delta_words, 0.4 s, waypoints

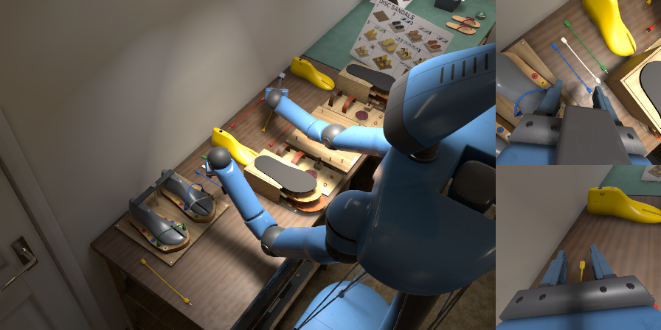R 136 1395 1690, 9 48 87, 99 0 -11, 45. L -96 1340 1156, -4 88 47, 100 0 9, 60. Base. Camera 2285, 0 75 67, 100 0 0

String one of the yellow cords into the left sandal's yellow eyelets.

R left 1 down 21 tipaway 0 L down 21 B500500500
